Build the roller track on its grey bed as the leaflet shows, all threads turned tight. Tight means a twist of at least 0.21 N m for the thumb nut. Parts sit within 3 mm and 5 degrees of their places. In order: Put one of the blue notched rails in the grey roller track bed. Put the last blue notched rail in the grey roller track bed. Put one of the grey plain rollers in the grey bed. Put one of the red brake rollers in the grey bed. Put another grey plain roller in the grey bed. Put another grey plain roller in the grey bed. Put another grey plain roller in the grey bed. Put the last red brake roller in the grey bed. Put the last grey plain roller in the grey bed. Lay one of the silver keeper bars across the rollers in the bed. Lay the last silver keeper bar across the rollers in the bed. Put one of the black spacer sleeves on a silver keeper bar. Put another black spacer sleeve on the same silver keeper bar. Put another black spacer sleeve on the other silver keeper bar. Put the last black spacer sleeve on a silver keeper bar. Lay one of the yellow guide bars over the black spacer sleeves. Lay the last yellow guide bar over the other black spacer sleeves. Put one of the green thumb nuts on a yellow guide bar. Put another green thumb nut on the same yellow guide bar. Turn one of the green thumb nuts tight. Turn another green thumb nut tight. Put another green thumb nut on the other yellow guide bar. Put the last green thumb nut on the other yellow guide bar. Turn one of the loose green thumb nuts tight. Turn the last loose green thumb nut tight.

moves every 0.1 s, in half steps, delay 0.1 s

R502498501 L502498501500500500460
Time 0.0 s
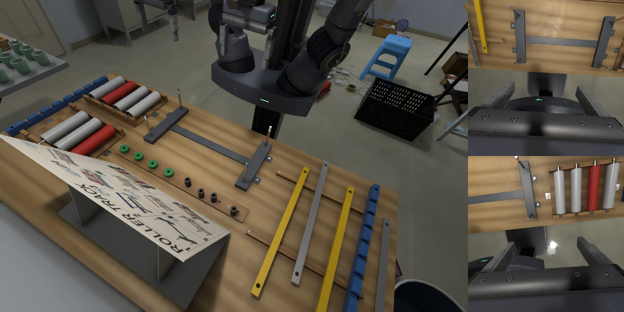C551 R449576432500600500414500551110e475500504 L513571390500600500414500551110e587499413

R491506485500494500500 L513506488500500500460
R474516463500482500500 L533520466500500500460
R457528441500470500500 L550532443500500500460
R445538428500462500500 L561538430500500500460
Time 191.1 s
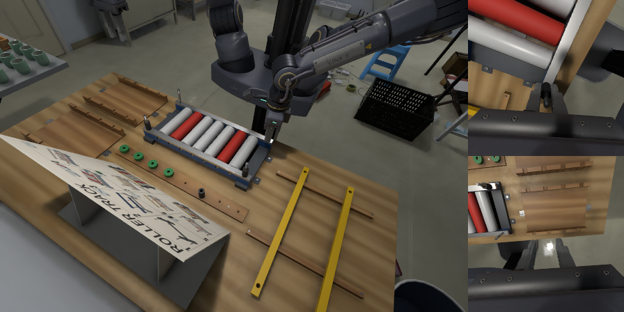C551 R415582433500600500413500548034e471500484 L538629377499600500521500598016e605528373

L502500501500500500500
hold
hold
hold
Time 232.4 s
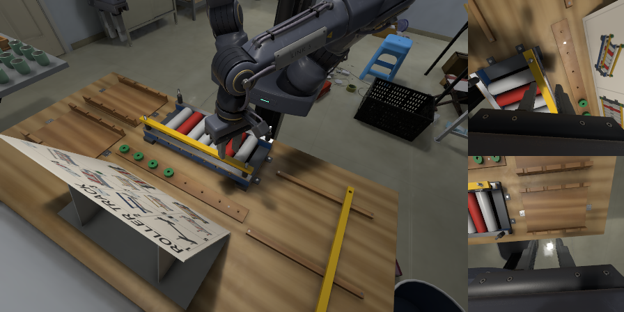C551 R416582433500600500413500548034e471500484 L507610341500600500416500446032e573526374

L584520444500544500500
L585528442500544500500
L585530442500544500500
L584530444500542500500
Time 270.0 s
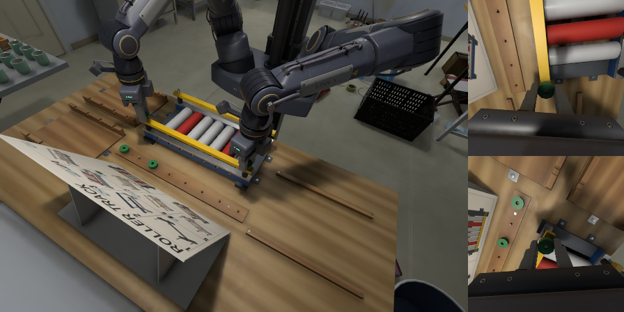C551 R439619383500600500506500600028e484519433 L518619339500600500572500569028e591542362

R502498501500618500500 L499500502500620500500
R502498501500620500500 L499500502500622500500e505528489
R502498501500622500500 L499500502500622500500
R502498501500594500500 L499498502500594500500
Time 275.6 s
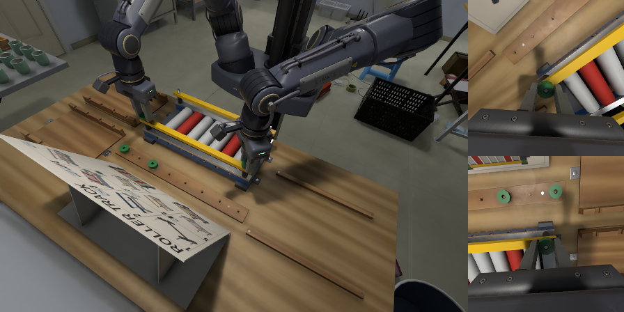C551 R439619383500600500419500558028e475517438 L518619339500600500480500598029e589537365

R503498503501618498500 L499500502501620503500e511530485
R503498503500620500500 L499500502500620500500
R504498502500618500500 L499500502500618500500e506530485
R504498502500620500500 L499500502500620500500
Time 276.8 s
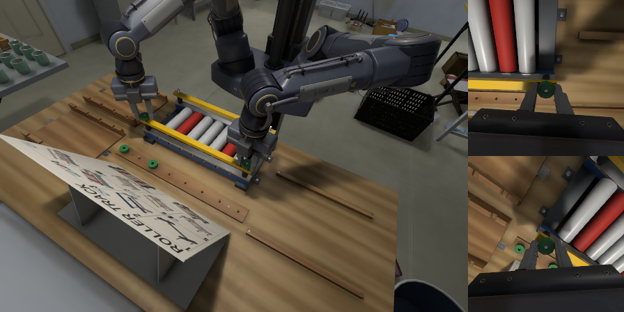C551 R439619383500600500598500518028e496525425 L518619339500600500585500447029e593550359

R502498501500482500510 L501500503500484500510
R502498501500462500500 L501500503500462500509
R502498501500426500500 L501500503500428500500e495494502
R499498502500396500500 L501500503500398500500
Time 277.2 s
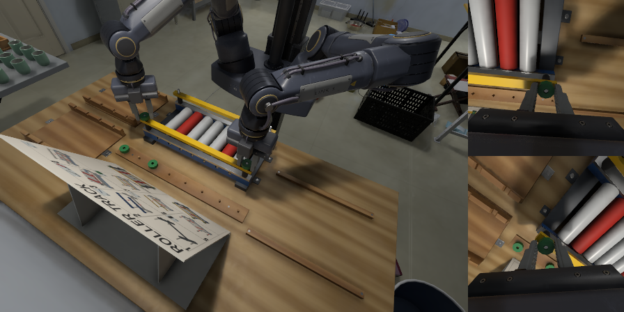C551 R439619383500600500595500530037e495524425 L518619339500600500591500458029e593549360

R498498504500382500500 L499498502500384500500
R498498504500380500500 L498496504500380500500e492480508
R501500503500380500500 L499498502500380500500
R501500503500382500500 L499498502500380500500
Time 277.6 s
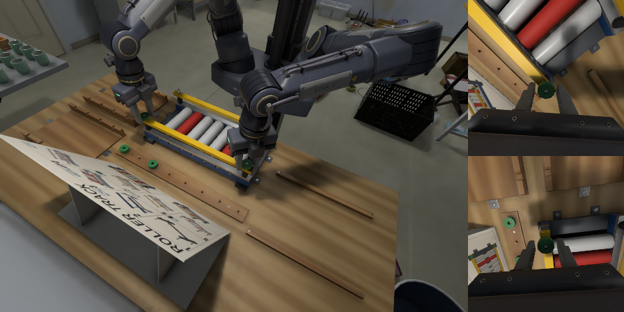C551 R439619383500600500542500591038e488520430 L518619339500600500593500538038e592545361

R499498502500380500500e465492518 L499496502500378500500e492480510
R499498502500380500500 L501498503500380500500
R501498503500378500500 L502498501500380500500
R501500503500378500500 L501498503500378500500e488478513
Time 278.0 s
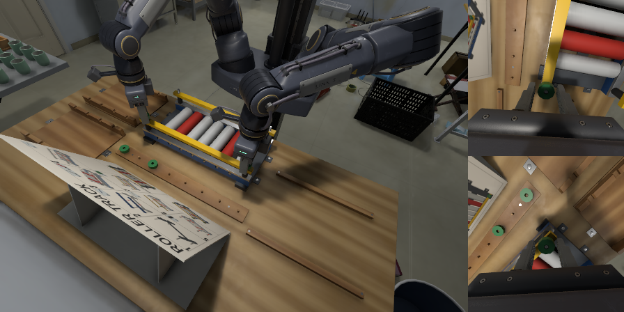C551 R439619383500600500457500590038e480517435 L518619339499600500530500596038e590540363

R501498503500378500500 L501498503500378500500
R499498502500380500500 L501500503500378500500
R499498502500382500500 L499498502500382500500e485482511
R501500503500378500500 L499498502500378500500
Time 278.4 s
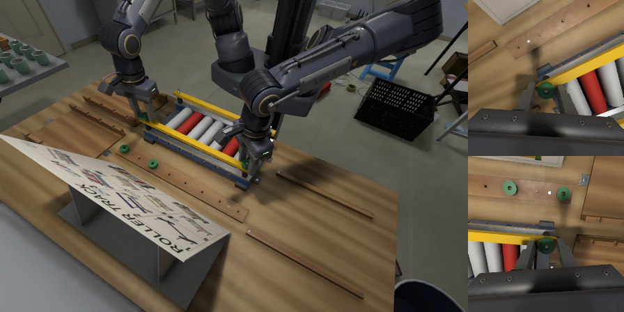C551 R439619383500600500402500522038e472516440 L518619339499600500443500582038e587534367

R501498503500382500500 L502498501500380500500
R501498503500382500500e474506511 L502496501500382500500e484482513
R502500501500380500500 L501498503500380500500
R502500501500382500500 L501500503500382500500
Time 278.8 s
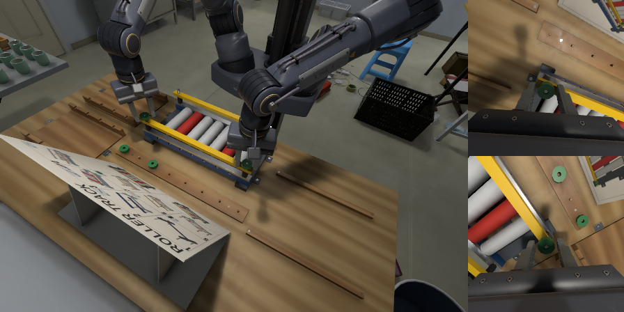C551 R439619383500600500423500436038e465517444 L518619339500600500400500506038e584530370

R499498502500378500500 L499498502500378500500e479484515
R499498502500380500500 L499498502500380500500
R501498503499380502500 L502498501500380500500
R501498503500380500500 L502498501500380500500e481486514
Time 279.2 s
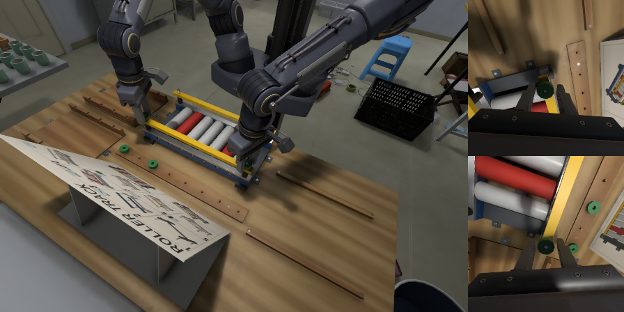C551 R439619383500600500501500400038e458519447 L518619339500600500432500426038e580526373

R501498503500378500500 L501498503500378500500
R502500501500388500500 L501498503500386500500
R502500501500428500500 L501498503498428499500
R502500501500474500500 L501498503500474500500
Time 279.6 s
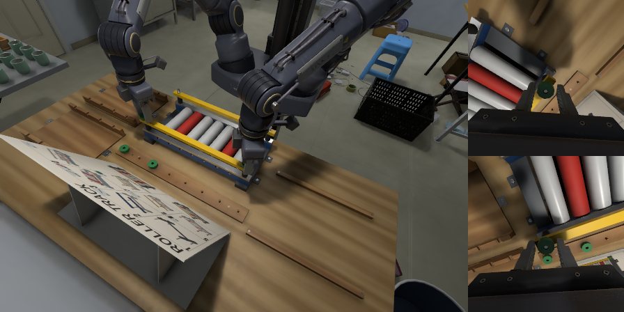C551 R439619383500600500577500436038e452521450 L518619339500600500513500401038e575522377

L502500501500496500500
L502500501
R501498503
hold
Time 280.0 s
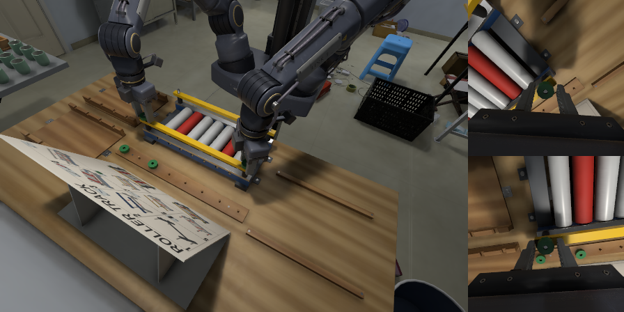C551 R439619383500600500584500445038e451522451 L518619339500600500525500403038e574522378

hold
R501498503
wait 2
R501498503498516499462 L501498503500516500462
R501498503498536499500 L501498503500536500500e509510489
R502498501500564500500 L502498501500566500500
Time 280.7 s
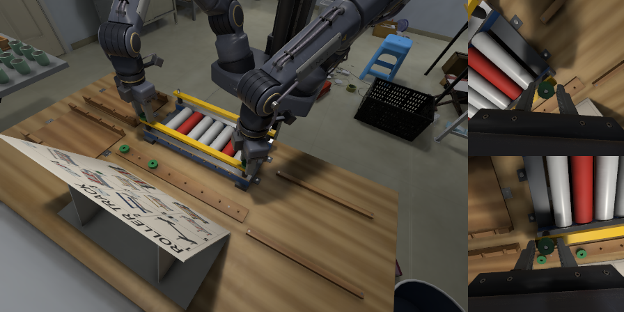C551 R439619383500600500581500441038e452522451 L518619339500600500520500402038e575522378

R502498501500590500500 L502500501500592500500
R500498500500604500500e529490482 L502500501500604500500
R499498502500608500500 L502500501500606500500
R499498502500608500500 L502498501500608500500e519522480
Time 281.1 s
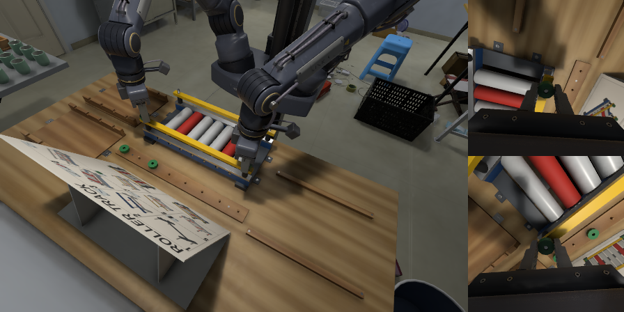C551 R439619383500600500534500406027e456520449 L518619339500600500460500408028e578524375

R498498504500602500500 L502498501500602500500
R498498504500578500500 L502498501500578500500
R498498504502550501500 L500498500500550500500
R498498504502538501500 L500498500500538500500
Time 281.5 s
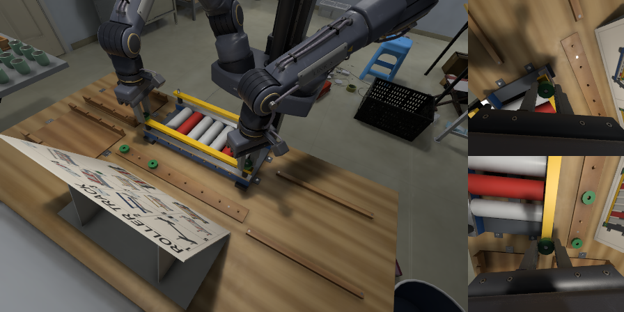C551 R439619383500600499464500407027e461518446 L518619340500600499410500457028e582527372

R498498504502534501500 L500498500500534500500
R498498504500534500500 L500498500500534500500
R500498504500540500500 L500498500500540500500
R500498504502564501500 L500498500500564500500e511518485
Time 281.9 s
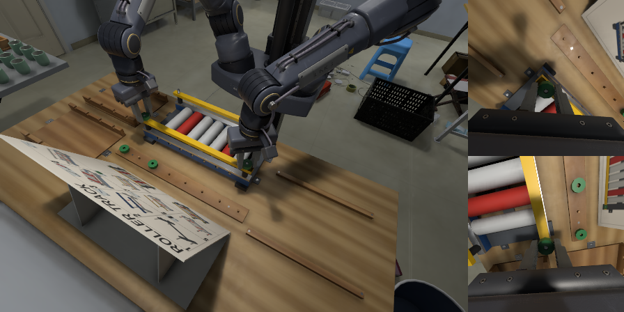C551 R439619383500600499440500420027e463518445 L518619340500600499401500483028e583528371

R500498504502586501500 L500498500500584500500
R500496504500576500500 L500498500500574500500
R500496504500552500500 L500498500500552500500
R500496504500538500500 L500498500500538500500
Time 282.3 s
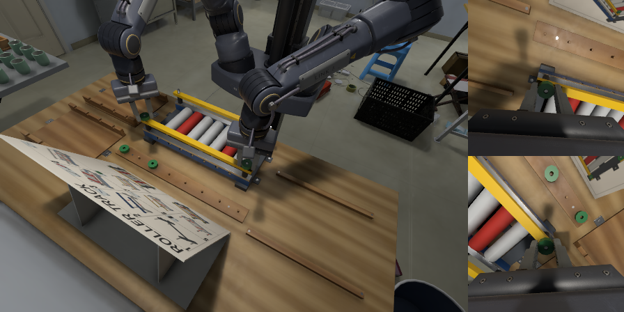C551 R439619383500600499408500461027e467517443 L518619340500600500406500534028e585531369

R500496504502536501500 L500498500500536500500
R500496504502534501500 L500498500500534500500
R500496504500538500500 L500498500500538500500
R500496504500564500500 L500498500500564500500e507520488
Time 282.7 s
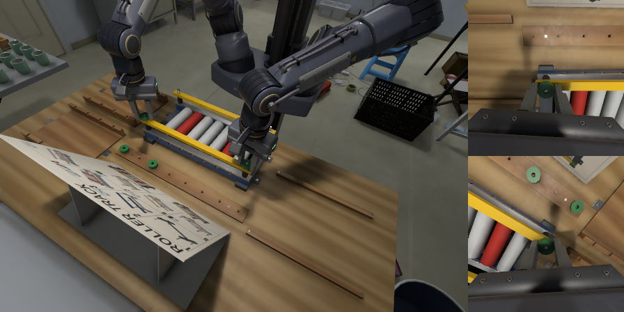C551 R439619383500600500401500488027e469517442 L518619340500600500419500558028e586532368

R500496504501590498500 L500498500499590502500
R500496504501604498500e535504478 L500498500499604502500
R502496505500606500500 L497498501500608500500
R502496505500608500500 L497498501500608500500e509528484
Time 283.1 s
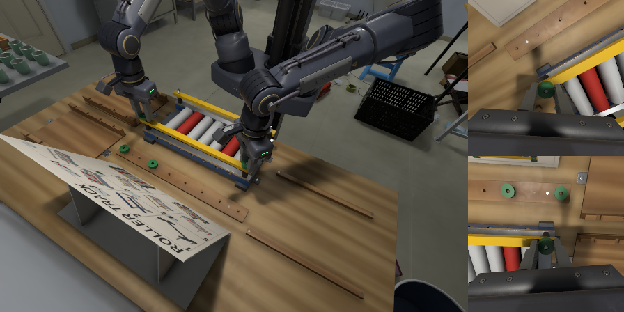C551 R439619383500600499411500546027e474517439 L518619339500600500466500594028e588536366

R502496505501608498500 L497498501499608502500
R502496505501606498500 L499498502499606502500
R503496503501608498500 L499498502501608503500
R503496503500608500500 L499498502500608500500e505528487
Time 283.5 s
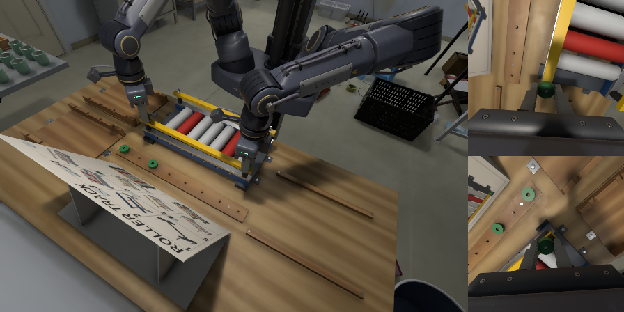C551 R439619383500600499471501596027e481517435 L518619339500600500544500590028e590541363

R503496503500606500500 L499498502500608500500
R503496503501608498500 L499498502500608500500
R501498503500500500500 L501498503500500500500e498502499
hold
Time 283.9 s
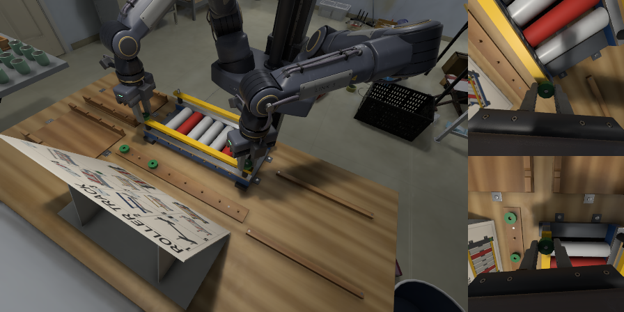C551 R439619383500600499548501588027e488520430 L518619339500600500595500531028e592545361

hold
hold
hold
R501498503500502500500 L501498503500504500500
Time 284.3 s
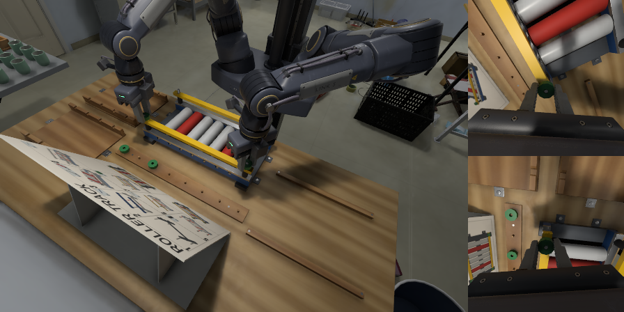C551 R439619383500600500530501595027e486519431 L518619339500600500587500550028e592544361

R501498503500526500500 L501498503500528500500
R501498503500548500500 L501498503500548500500
R501498503500538500500 L501498503500536500500
hold
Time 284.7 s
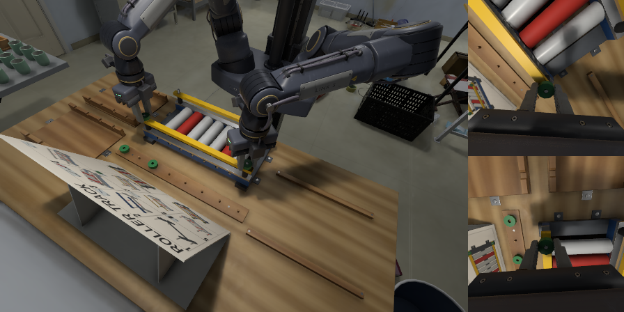C551 R439619383500600500549500587027e488520431 L518619339500600500596500529028e592545361

hold
hold
hold
R501498503500522500500
R501498503500538500500
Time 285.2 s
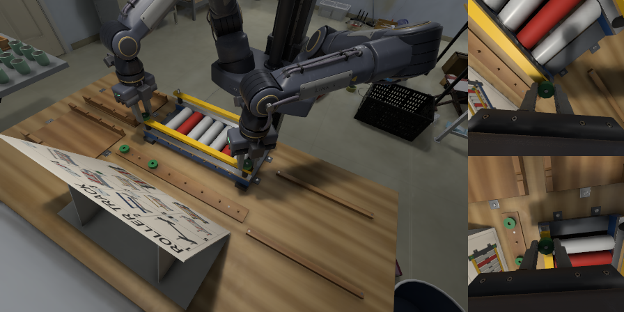C551 R439619383500600500553500585027e488520430 L518619339500600500596500527028e592545361

R501498503500530500500
hold
hold
L501498503500538500500
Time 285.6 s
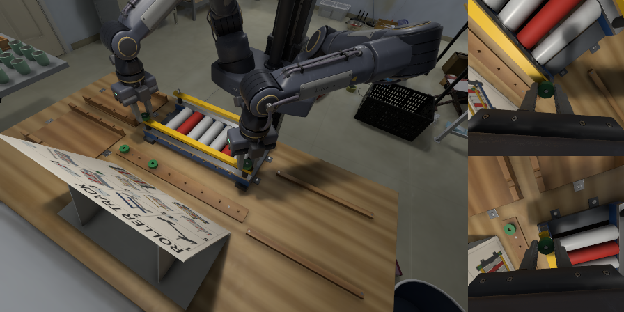C551 R439619383500600500565500576027e490521429 L518619339500600500596500527028e592545361

L501498503500576500500e504522491
L501498503500594500500
L501498503500592500500
L501498503500592500500
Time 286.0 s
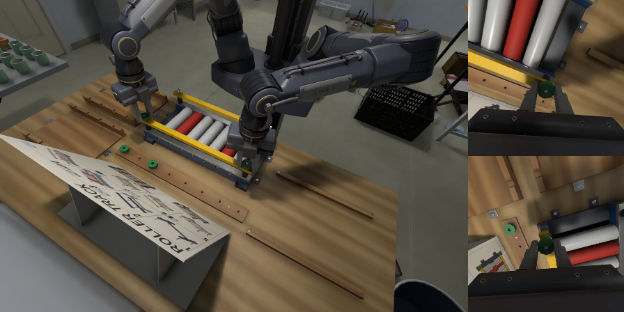C551 R439619383500600500566500576027e490521429 L518619339500600500596500474028e593548360

L501498503500584500500e503522493
L501498503500552500500
R501498503500500500500 L501498503500500500500
hold
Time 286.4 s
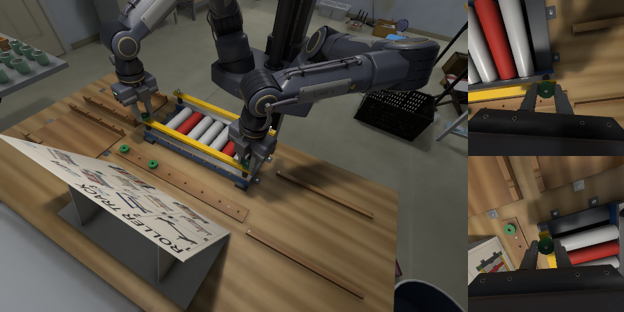C551 R439619383500600500566500575027e490521429 L518619339500600500574500433028e593551359

hold
hold
hold
L501498503500504500500
L501498503500526500500
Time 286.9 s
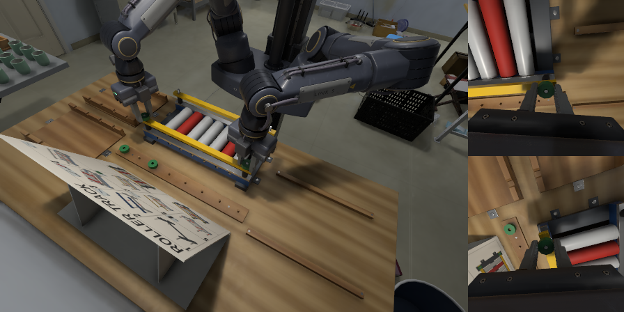C551 R439619383500600500565500576027e490521429 L518619339500600500578500437028e593551359

L501498503500548500500
L501498503500538500500
hold
hold
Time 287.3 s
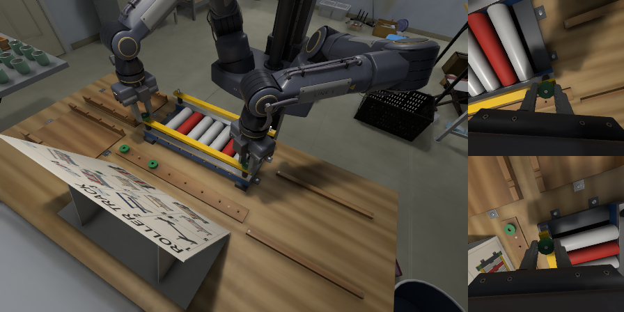C551 R439619383499600500565500576027e490521429 L518619339500600500561500421028e594552359

hold
hold
L499498502
hold
hold
L499498502500500500510
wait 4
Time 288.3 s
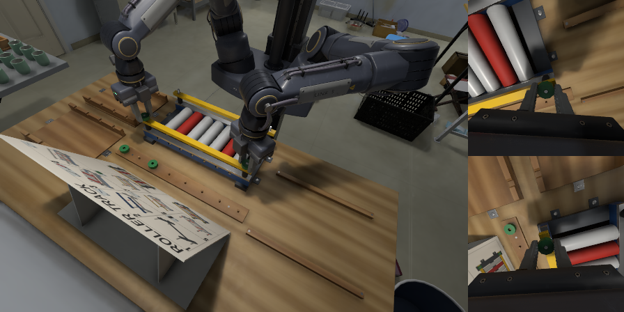C551 R439619383499600500565500576027e490521429 L518619339500600500561500420036e593552359

hold
L501498503500476500500
L501498503500432500500e497492503
L499498502498402499500
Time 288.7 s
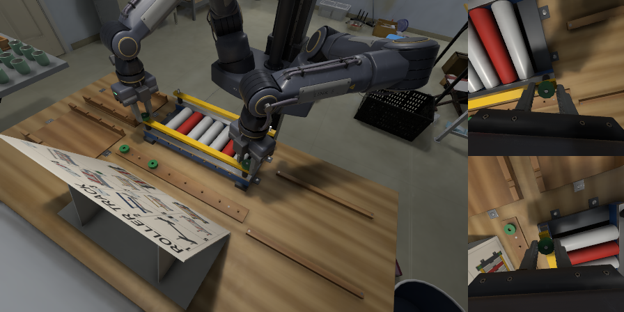C551 R439619383499600500565500576027e490521429 L518619339500600500571500430038e593551359

L501498503498392499500e493484506
L501496503498392499500
L501498503500390500500
L499496502500390500500e489482506
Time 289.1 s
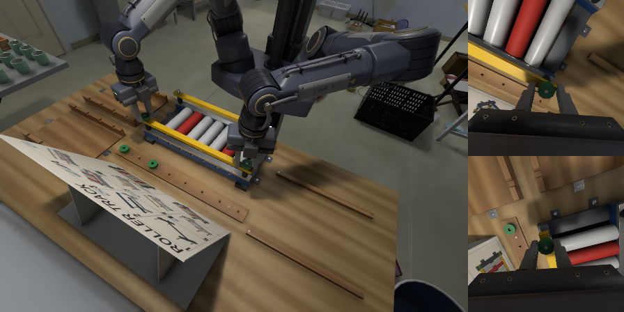C551 R439619383499600500565500576027e490521429 L518619339500600500600500502038e592547360

L499498502500392500500
L501498503498390499500e491482507
L501498503498390499500
L501496503500390500500
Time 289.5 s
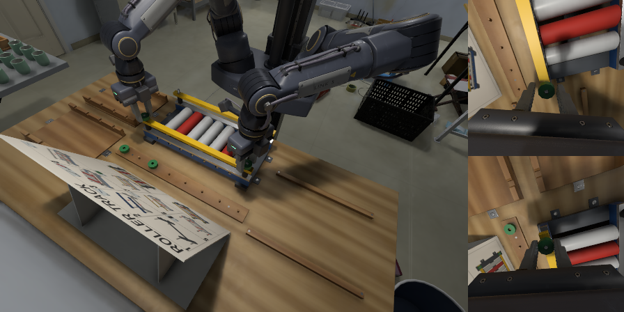C551 R439619383499600500565500576027e490521429 L518619339500600500567500574038e591543362

L501496503500390500500e490484509
L502498501500390500500
L500498500500390500500
L499496502500414500500
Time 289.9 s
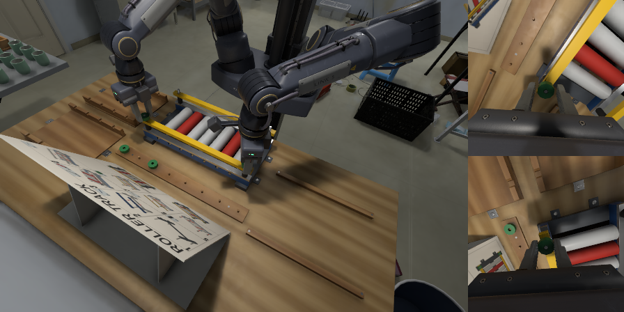C551 R439619383499600500565500576027e490521429 L518619339500600500491500600038e589538364

L500498504500460500500
hold
hold
hold
L501498503498500499462
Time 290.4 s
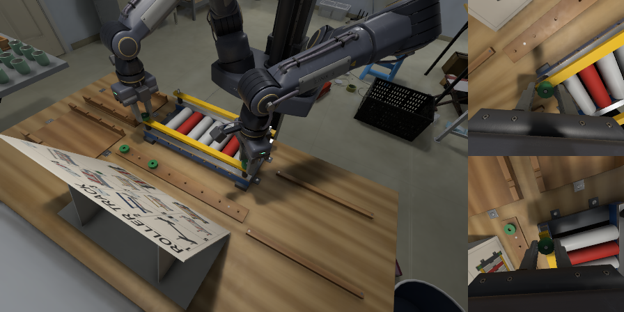C551 R439619383499600500565500576027e490521429 L518619339500600500464500593038e587536366

hold
L499498502500500500500
hold
hold
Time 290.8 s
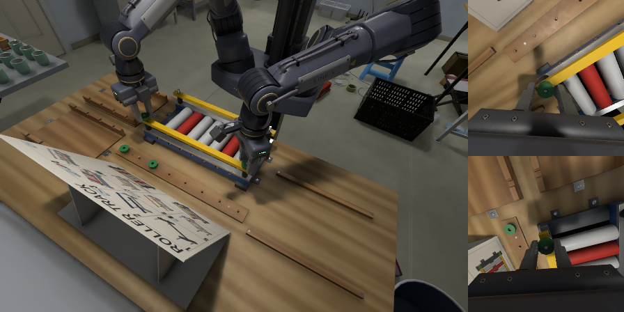C551 R439619383499600500565500576027e490521429 L518619339501600500463500593038e587535366

hold
hold
hold
L501498503
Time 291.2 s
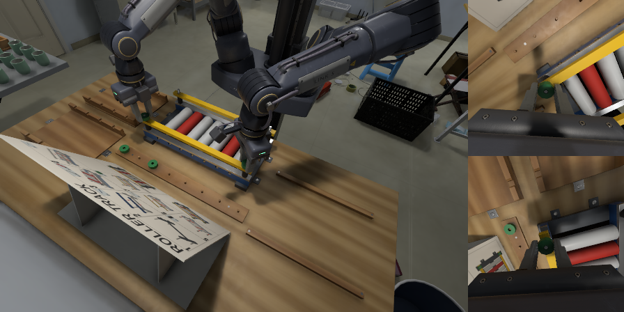C551 R439619383499600500565500576027e490521429 L518619339500600500463500593028e587535366

hold
L501498503500508500500e502510494
L501498503500524500500
R501498503500500500500 L501498503500498500500
L501498503500486500500
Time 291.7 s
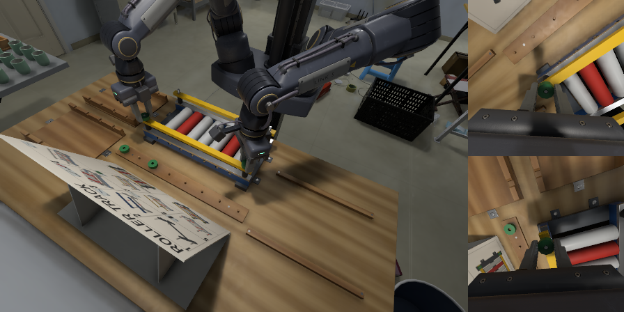C551 R439619383499600500565500576027e490521429 L518619339500600500470500595028e588537366

hold
hold
hold
L499498502500528500500
L499498502500552500500
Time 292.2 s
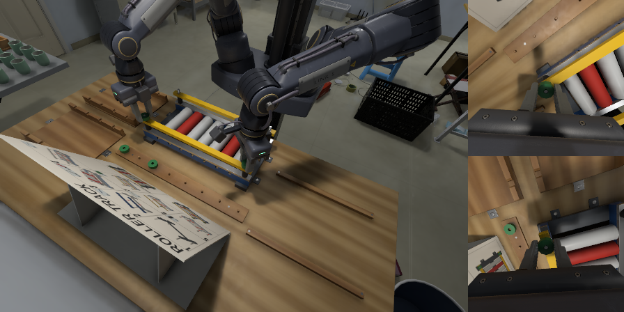C551 R439619383499600500565500576027e490521429 L518619339501600500464500593027e587536366

L499498502500542500500
hold
hold
hold
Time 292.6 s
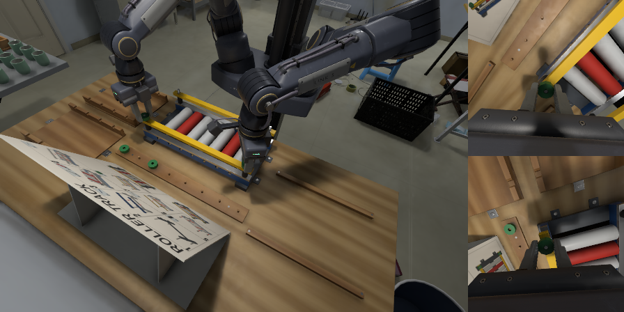C551 R439619383499600500565500576027e490521429 L518619339501600500487500599027e588537365

R501498503500500500515 L499498502500502500515
hold
hold
hold
hold
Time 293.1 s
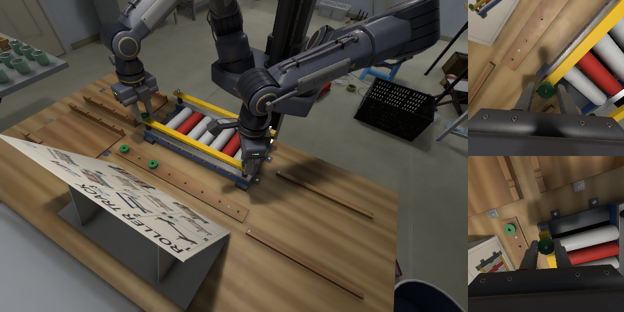C551 R439619383499600500565500576027e490521429 L517619339501600500488500599042e588537365

hold
hold
hold
L497480503499502502500
L488464504498504504500
